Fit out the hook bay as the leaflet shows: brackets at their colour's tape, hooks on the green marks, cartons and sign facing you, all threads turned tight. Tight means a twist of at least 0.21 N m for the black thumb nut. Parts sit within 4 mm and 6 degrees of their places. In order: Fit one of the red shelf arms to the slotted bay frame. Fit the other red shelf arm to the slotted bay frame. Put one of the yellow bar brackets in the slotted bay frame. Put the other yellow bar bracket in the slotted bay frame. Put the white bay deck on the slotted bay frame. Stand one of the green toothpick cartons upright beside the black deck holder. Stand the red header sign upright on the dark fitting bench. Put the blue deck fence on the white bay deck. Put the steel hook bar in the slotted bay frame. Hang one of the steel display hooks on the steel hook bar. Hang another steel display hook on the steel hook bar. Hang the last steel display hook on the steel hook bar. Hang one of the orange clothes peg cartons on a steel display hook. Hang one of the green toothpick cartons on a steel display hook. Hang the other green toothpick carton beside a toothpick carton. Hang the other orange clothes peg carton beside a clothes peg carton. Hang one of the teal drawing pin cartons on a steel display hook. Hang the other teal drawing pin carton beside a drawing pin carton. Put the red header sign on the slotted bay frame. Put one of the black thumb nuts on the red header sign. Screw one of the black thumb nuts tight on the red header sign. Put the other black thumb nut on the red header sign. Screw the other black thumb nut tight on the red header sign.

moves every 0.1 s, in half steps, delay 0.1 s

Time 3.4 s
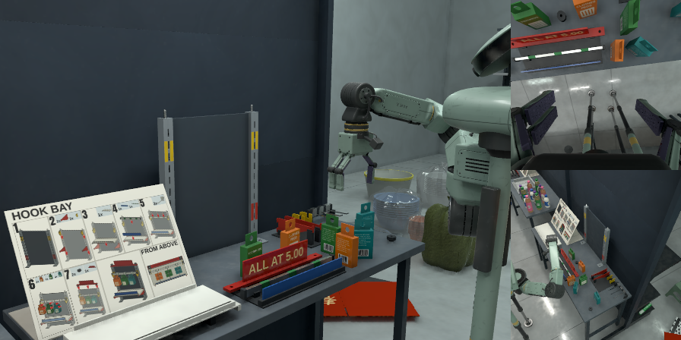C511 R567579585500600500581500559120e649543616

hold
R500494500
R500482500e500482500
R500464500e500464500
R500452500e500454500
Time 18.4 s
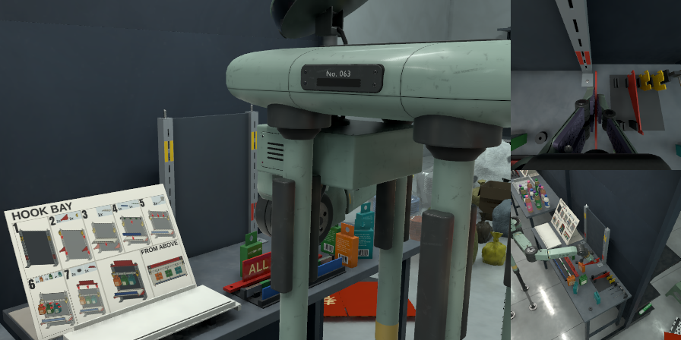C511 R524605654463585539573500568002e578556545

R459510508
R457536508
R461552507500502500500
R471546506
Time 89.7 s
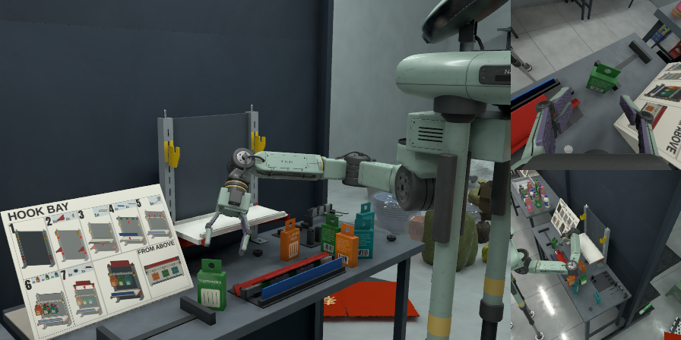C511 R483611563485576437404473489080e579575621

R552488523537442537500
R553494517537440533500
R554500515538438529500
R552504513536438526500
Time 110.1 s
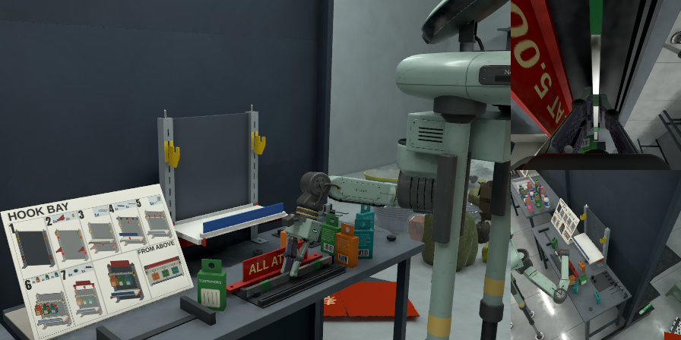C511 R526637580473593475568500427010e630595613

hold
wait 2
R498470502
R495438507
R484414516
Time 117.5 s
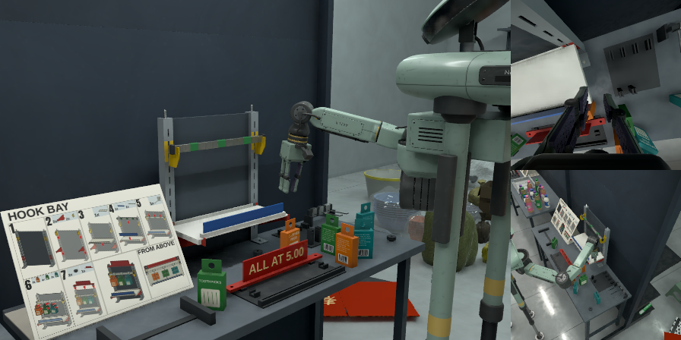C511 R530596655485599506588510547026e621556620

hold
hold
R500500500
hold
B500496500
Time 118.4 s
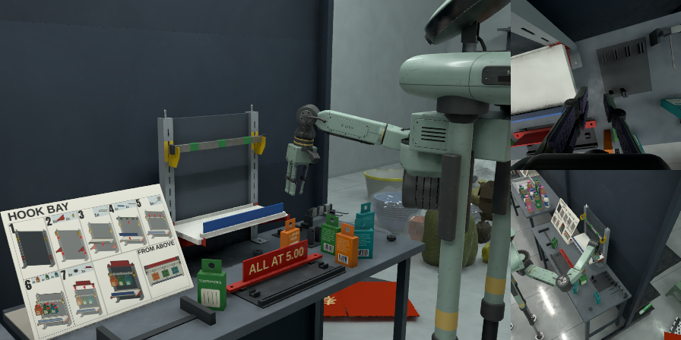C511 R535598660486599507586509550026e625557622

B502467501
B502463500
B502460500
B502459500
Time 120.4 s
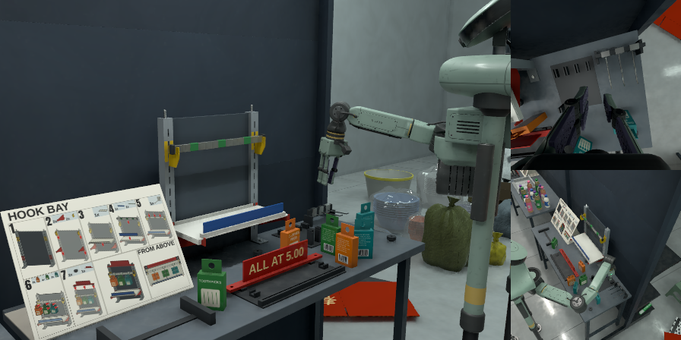C511 R565596694486599506586509551024e655557656

R502532558506486497500
R501560556508482497500
R502578542510480497500
R499584522510480497500
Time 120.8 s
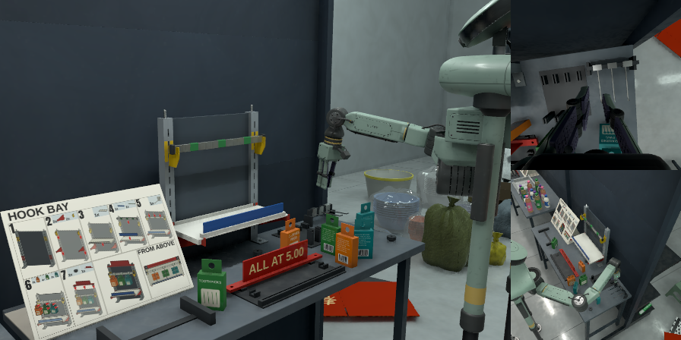C511 R565603704487599508581506559022e652559657

R499582504508482497500
R499564496506488499500
R499540496
R499520496502498500500
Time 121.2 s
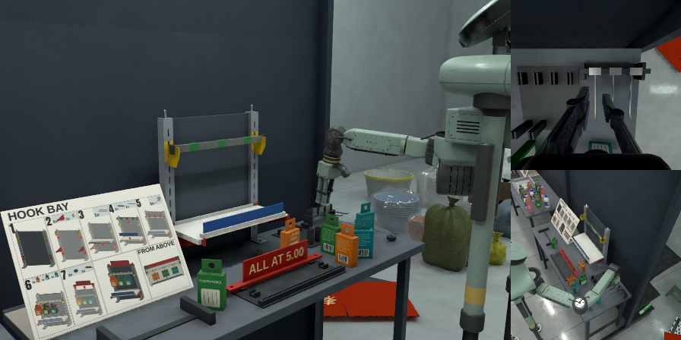C511 R565620706487598512573501569022e653567657

hold
hold
hold
hold
R498518502500502500500
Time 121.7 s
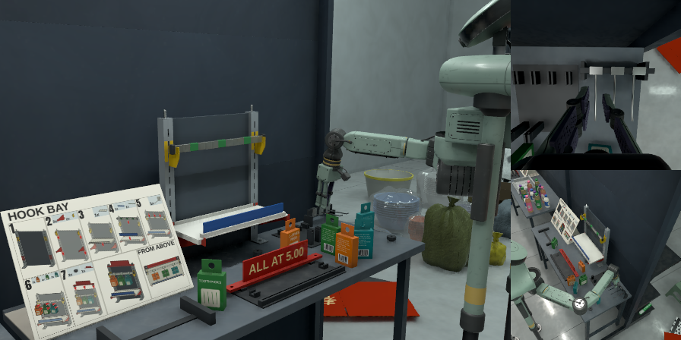C511 R565622706488598513572500569022e653568657

R497536504
R495546505498502500500
R495544505
R495536505
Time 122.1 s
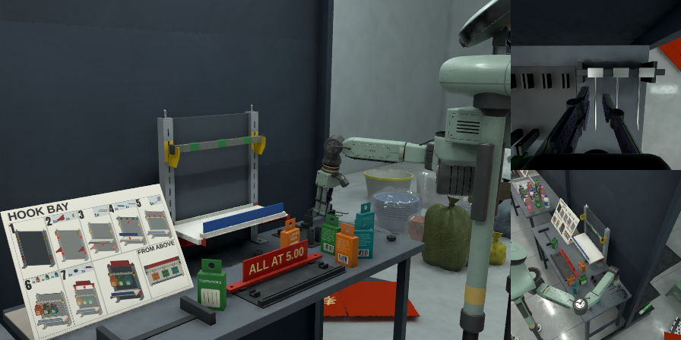C511 R564629707488599512573501568022e652571657

R497526504
R498516502
hold
hold
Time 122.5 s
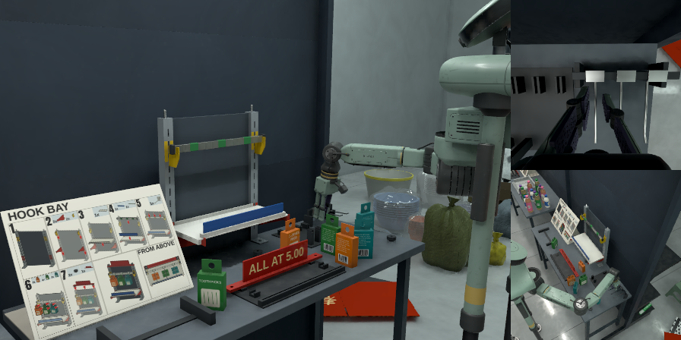C511 R564634708488599512573501568022e651574657

hold
hold
R500500500500500500478
hold
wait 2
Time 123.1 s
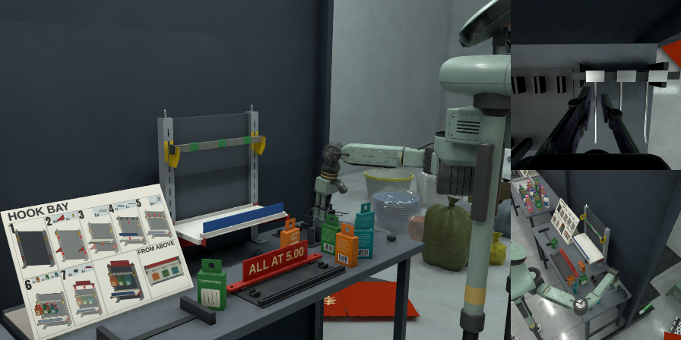C511 R564634708488598512573501568014e651574657

hold
hold
hold
hold
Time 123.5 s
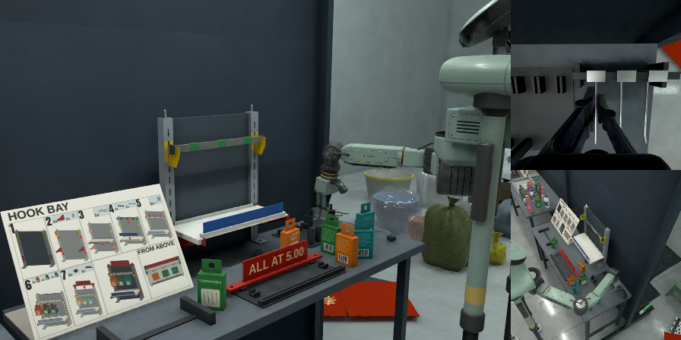C511 R564634708488599512573501568003e651574657

R500476500
R498450498
R491426491
R482414482e490462503
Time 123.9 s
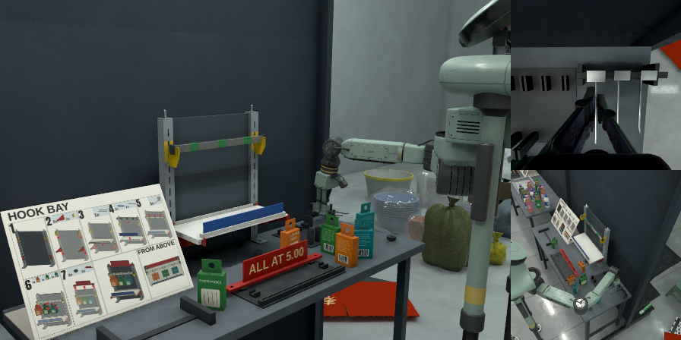C511 R563627707488598512573501568003e651571658

R472406469e484456502
R466408460e476456503
R465412450
R464410444
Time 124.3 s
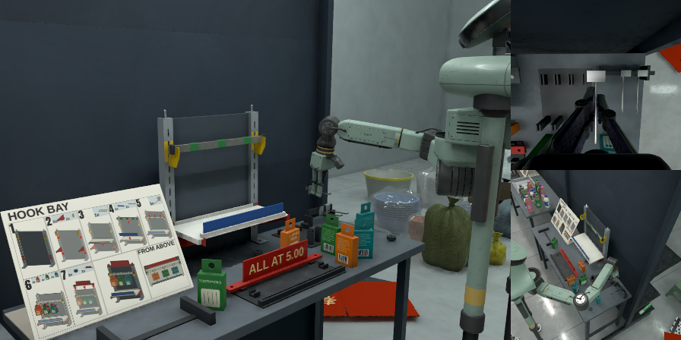C511 R557608700488598512573501568003e648562658

R468414442498500498500
R470414437
R471416435
R473418433500500498500
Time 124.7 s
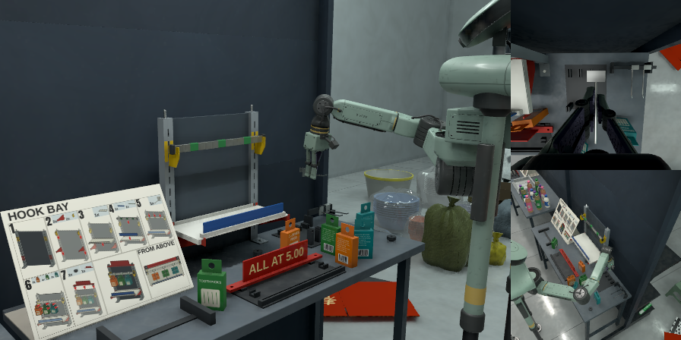C511 R550589687488599512573501568003e643552658

R473418431
R470422429498500498500
R466426430
R460424429
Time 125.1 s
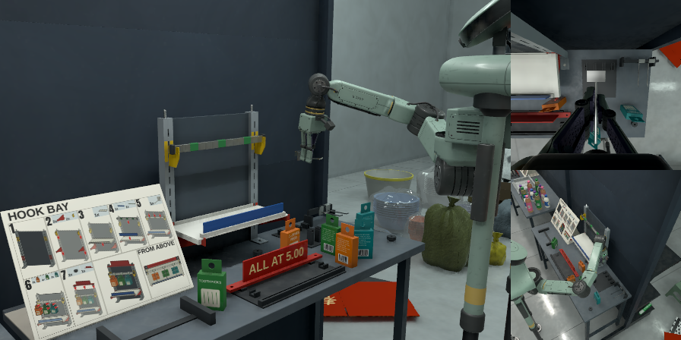C511 R544572672489599511573500568003e637541656

R453430434
R443434435
R434440440498500498500
R424444446
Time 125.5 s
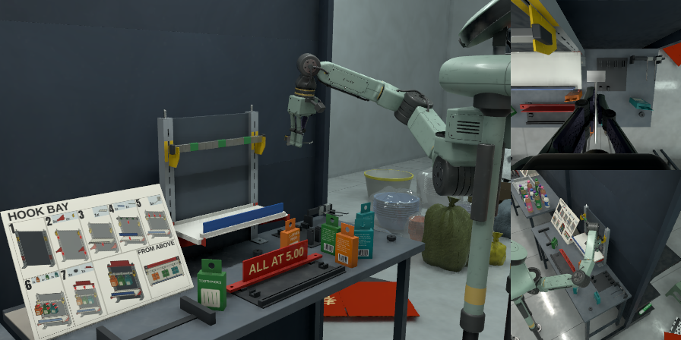C511 R533557658490599511573500568003e626531652

R413454451
R407462456
R406474462
R411488469
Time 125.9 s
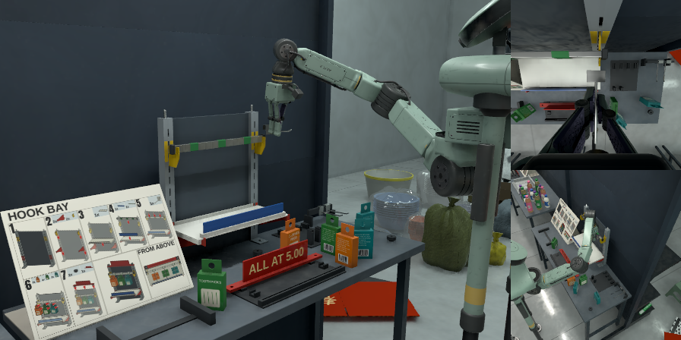C511 R515547647491599510573500568003e605525644

R431506479
R458518489
R481514496
hold
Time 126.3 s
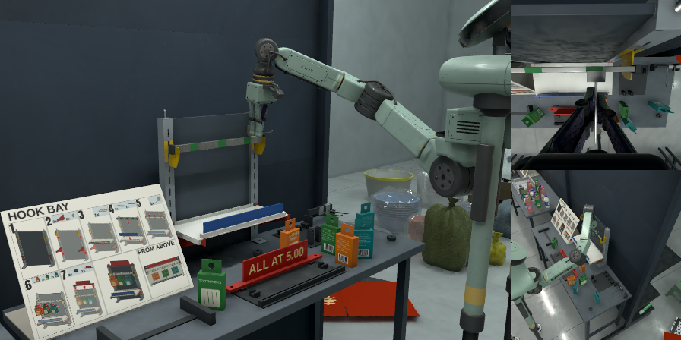C511 R502548643491599510574500568003e591524637

hold
hold
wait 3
R498512502498500498500
R497522504496500497500
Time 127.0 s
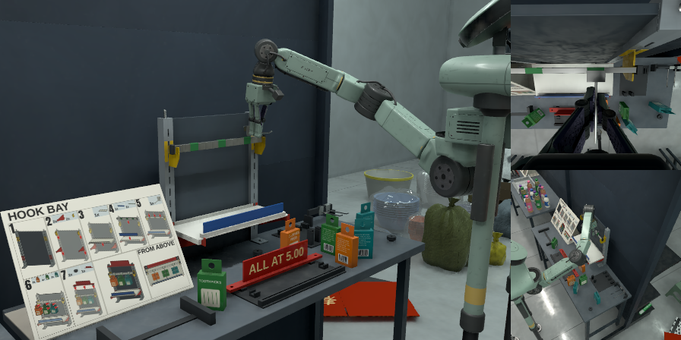C511 R502548643490599510573500568003e591525637

R497520504
R497508504
R495502507
R491502509
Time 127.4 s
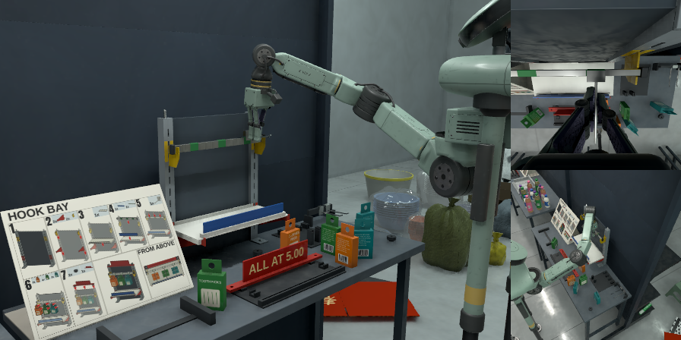C511 R501552644492599508573501568003e590527638

R495508507
R498516502
R500528502
R502534500
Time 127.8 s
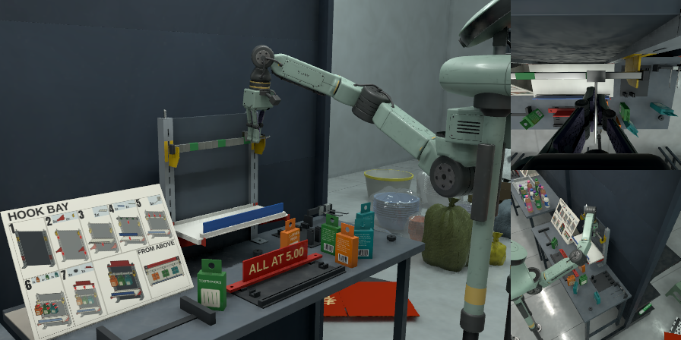C511 R501553645492599508573500568003e589527638

R502524500
R500508500
hold
hold
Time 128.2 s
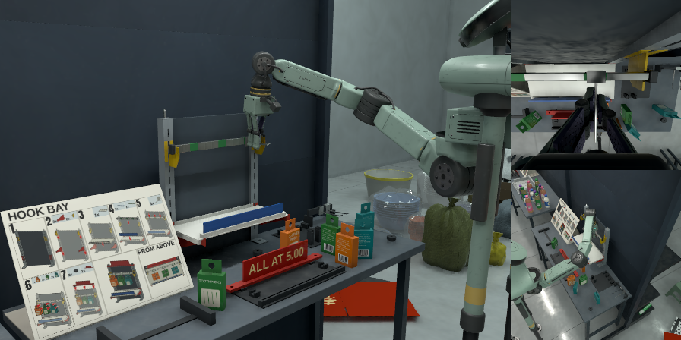C511 R501557645491599509573500568003e590529640

R500504500498500500516
hold
hold
hold
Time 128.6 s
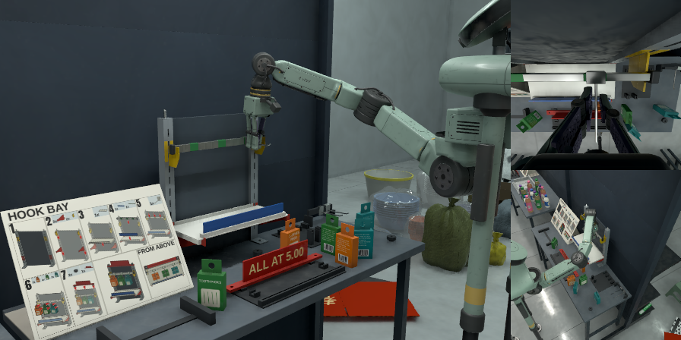C511 R501558645491599508573501568016e591530640

hold
hold
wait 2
R504470499
R510444499
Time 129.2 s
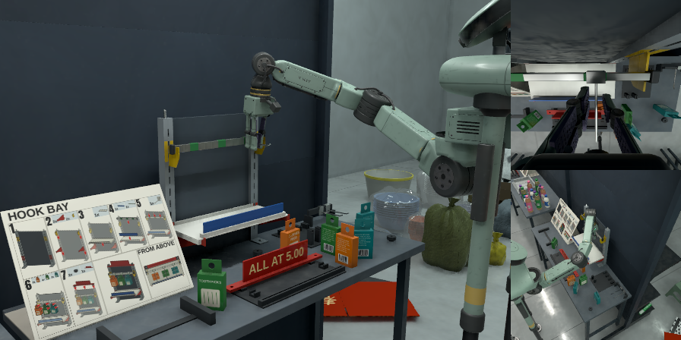C511 R501558645491599508573501568022e591530640

R525438505
R543454517
R563486536
R579518548502500500500
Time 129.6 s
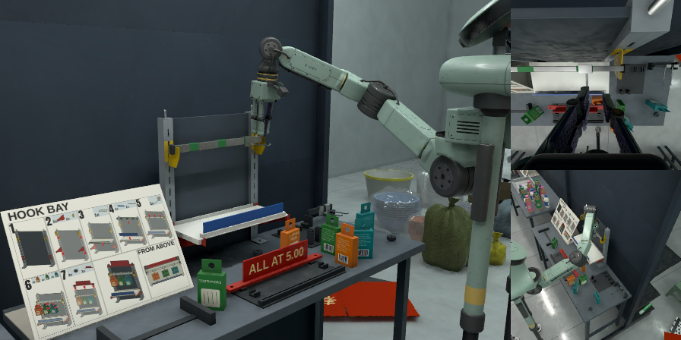C511 R508546647491599508573501568022e593524639

R582540556
R580552556
R576560554
R574564555500500500500
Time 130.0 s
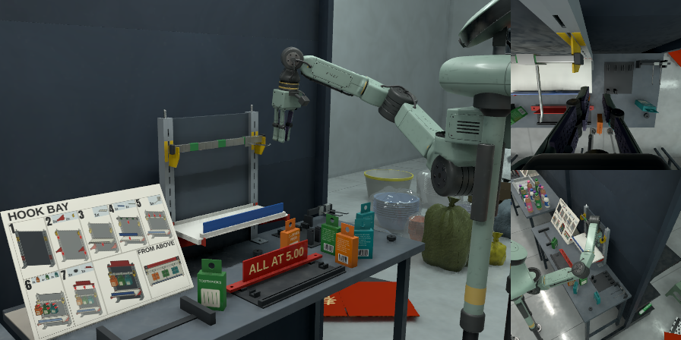C511 R525555659491599509573501568022e612528648

R572566555
R570568553500500500500
R563570552502500500500
R560572555
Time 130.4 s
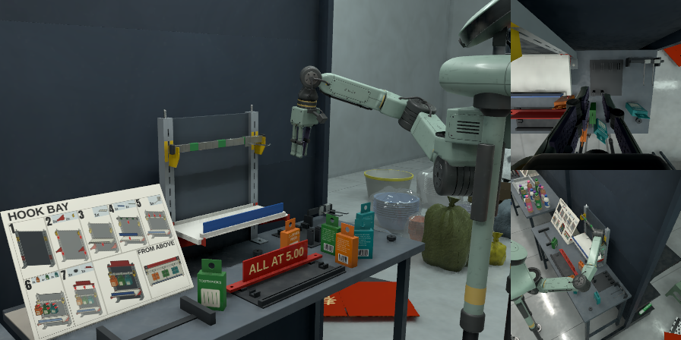C511 R540570670490599510573501568022e630537654

R554574557
R552578560500500502500
R546580560502498502500
R541580563
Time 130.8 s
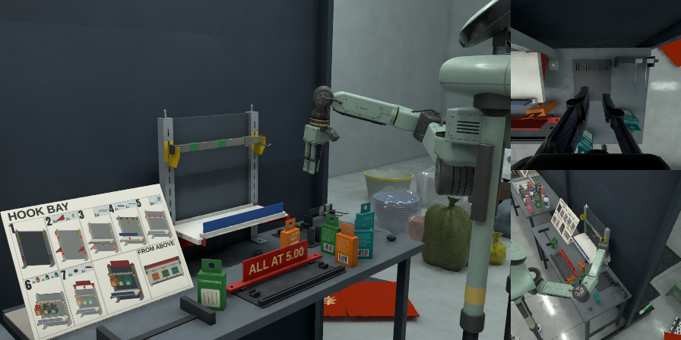C511 R550584681489599510573501568022e642547657

R539580565502500500500
R543578565
R547576566
R547572564502500502500
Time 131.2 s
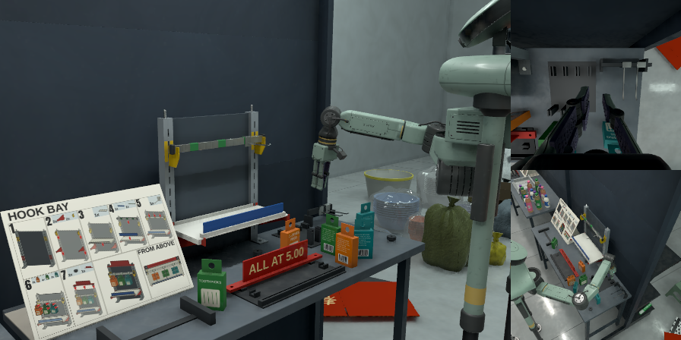C511 R561603697489599511573500568022e650557657

R547574564
R546570560
R536556546
R522536529
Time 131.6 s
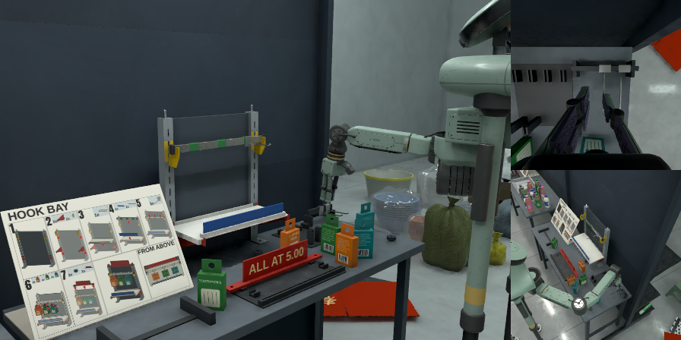C511 R571619710488599512573501568022e655565657

R510518515
hold
R500500500
hold
hold
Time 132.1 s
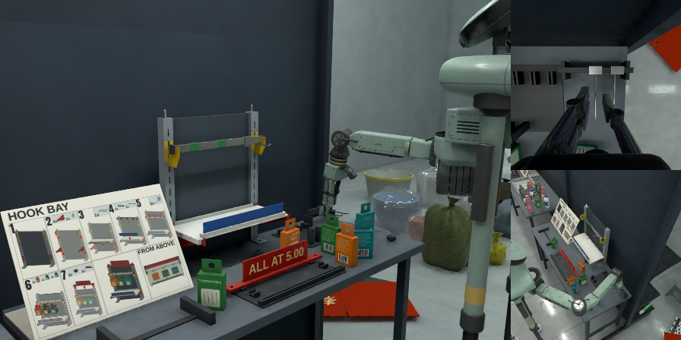C511 R572622713488599512573500568022e656568657

R498518500
R496536503500500502500
R495544505
R495542505
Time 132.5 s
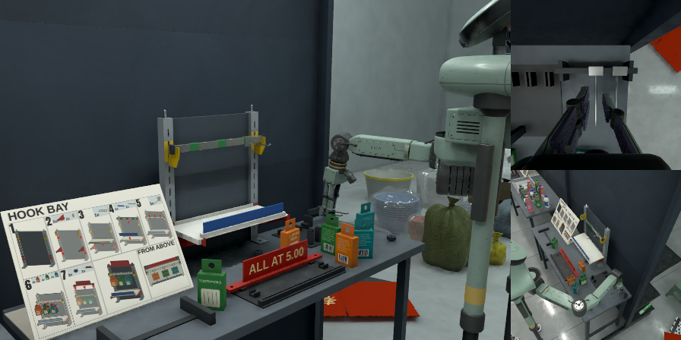C511 R572627713488598512573501568022e656570657

R494536503
R497528504502502500500
R498514502
hold
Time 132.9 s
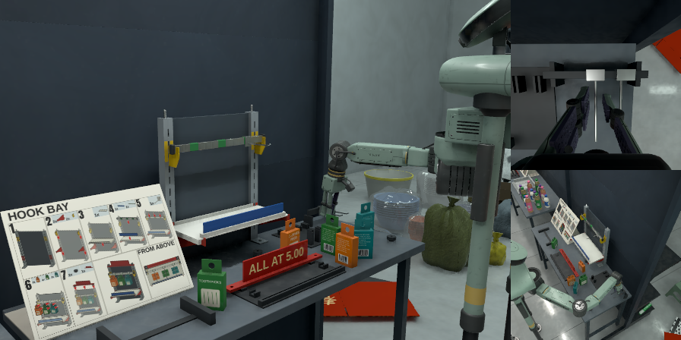C511 R571634714488598513574500568022e654573657

hold
hold
R500500500500500500478
hold
hold
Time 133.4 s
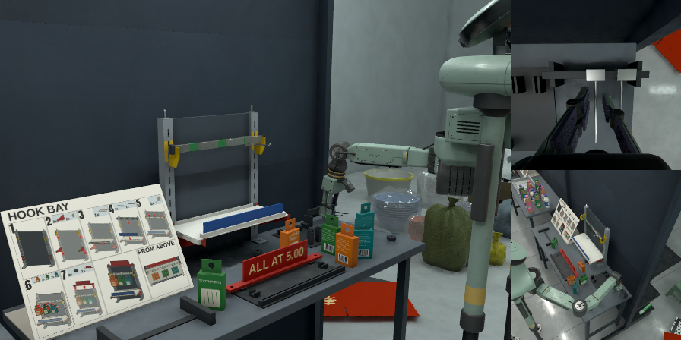C511 R571634714488598513574500568021e654573657

hold
hold
hold
hold
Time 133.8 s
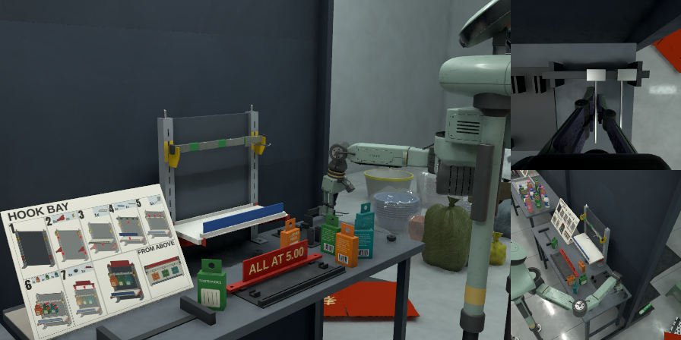C511 R571634714488598513574500568003e654573657

hold
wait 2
R500476500e500498500
R500450500e502486500
R498424498e498466502
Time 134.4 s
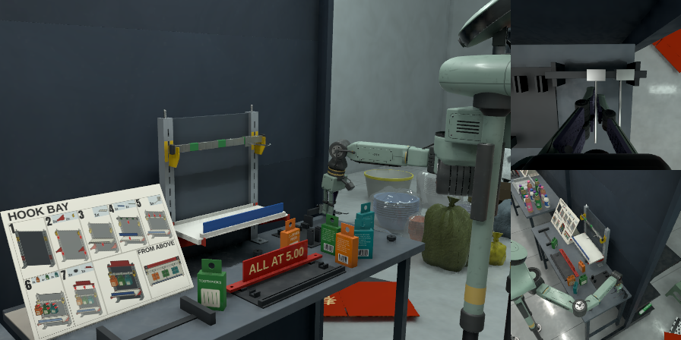C511 R571631714488598513574500568003e654573657

R493410495e494450503
R484398488e490444501
R477398477e482448502
R468402468
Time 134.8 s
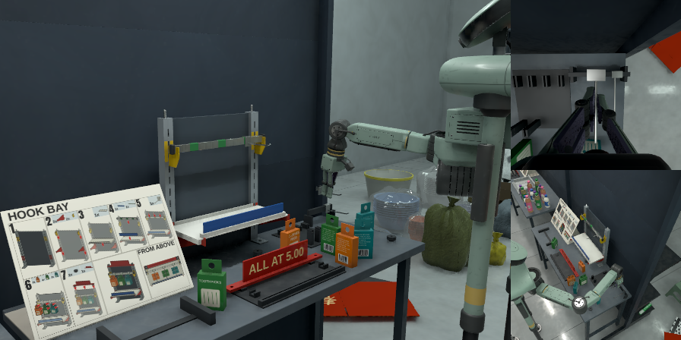C511 R569611712488598513574500568003e653564657

R461406461
R454412454
R451414448
R450422444
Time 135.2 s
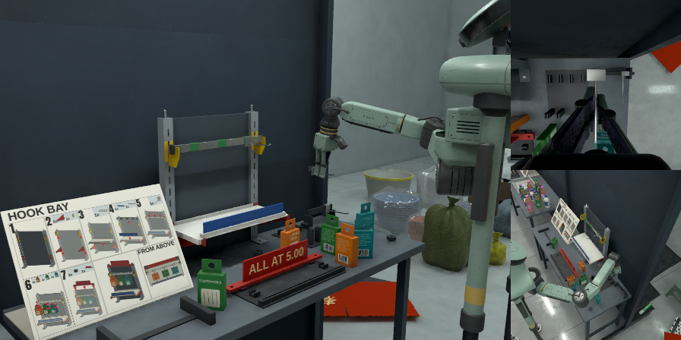C511 R561593704488598513574500568003e648553657

R450428440
R447430436
R447432432498498498500
R450434428
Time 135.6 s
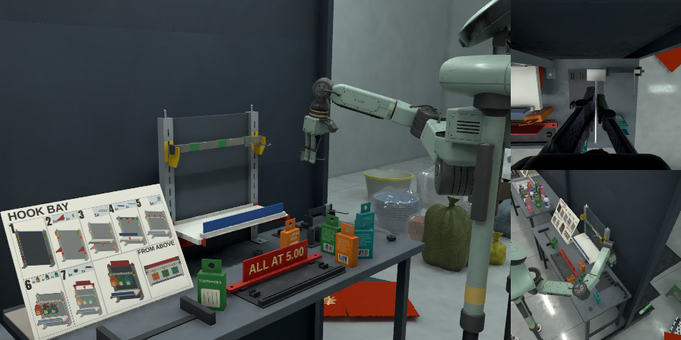C511 R549575690488598513574500568003e640544656

R454440423
R453440418498500500500
R454444415
R454448413
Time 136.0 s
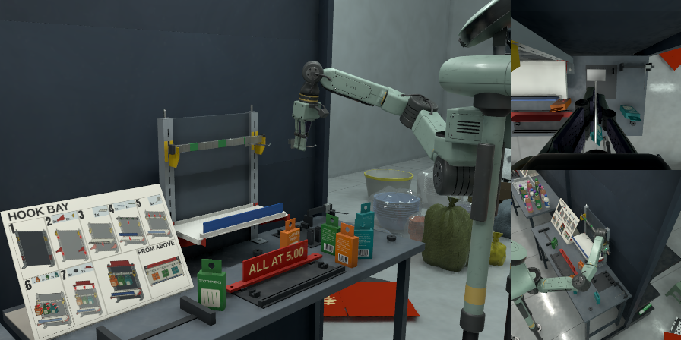C511 R539562673489599512573500568003e630535654

R452452412498500498500
R448458414
R443462417
R435466420
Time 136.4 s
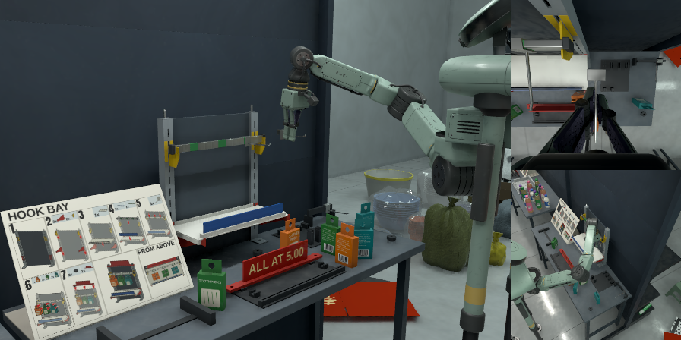C511 R528552654490599511573500568003e619527649

R425472423
R416476430
R413482439500500500500
R406486444
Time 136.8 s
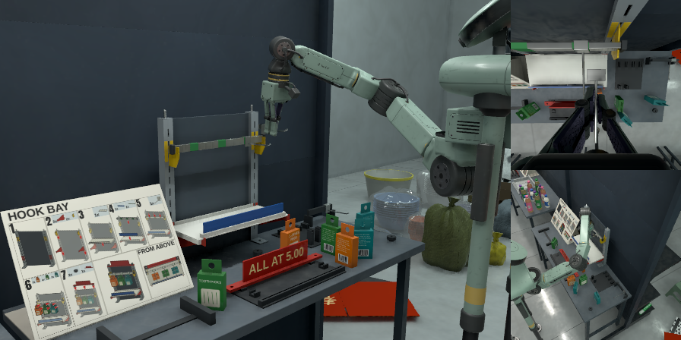C511 R512546638490599511573500568003e602522642

R401492451
R402500459500500502500
R408508464
R432518477
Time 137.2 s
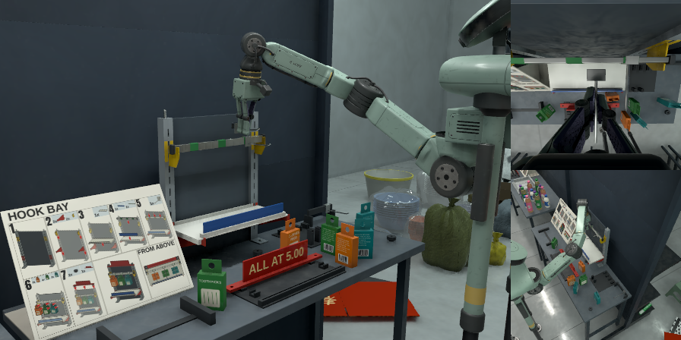C511 R491545628491599510573500568003e581522628

R458524489
R482518498
hold
R500500500
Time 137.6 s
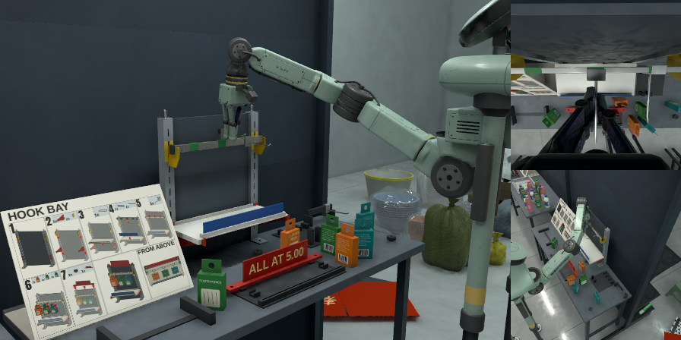C511 R483549625490599511573500568003e572524621

hold
hold
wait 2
R500510500496498499500
R498520502494498499500
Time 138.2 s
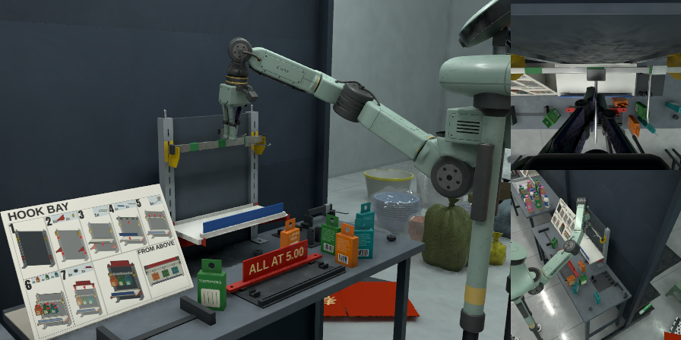C511 R483549625490599511573500568003e572524621

R497518504
R495510505
R493502507
R493502509
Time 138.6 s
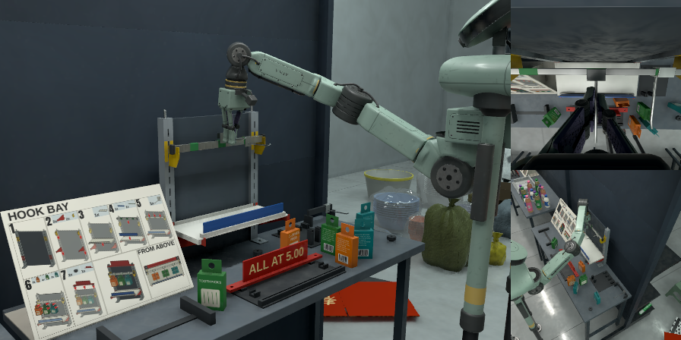C511 R482552626491599508573502569003e571526622

R495510505
R498518502
R500528500
R502532500
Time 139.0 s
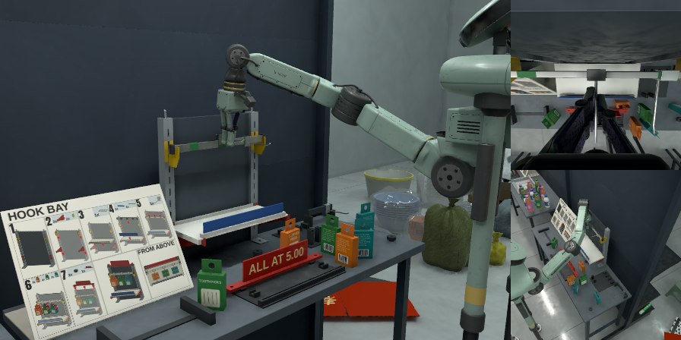C511 R482554626491599508573502569003e571527622

R500522500
R500508500
hold
hold
